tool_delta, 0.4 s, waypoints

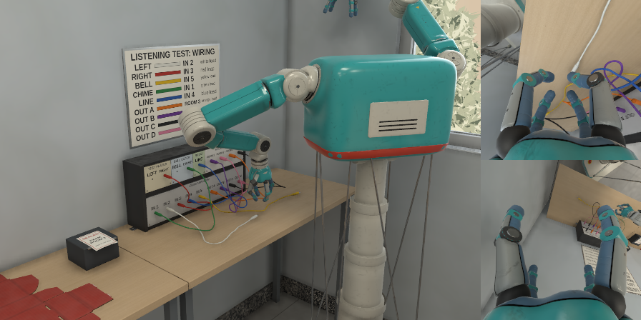R 403 -33 1952, -13 98 12, -91 -7 -40, 126, tips 0 -73 123, 72 0 123, 0 72 123, -72 0 123. L 72 613 1582, 6 98 18, -87 14 -47, 31, tips 0 22 123, 22 0 123, 0 -22 123, -23 0 123. Base. Camera 1485, 0 29 96, 100 1 0

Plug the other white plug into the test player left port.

R499500501500500500500m500500500 L466486561504505536501t500500500i500500500m500500500r500500500 B500500500
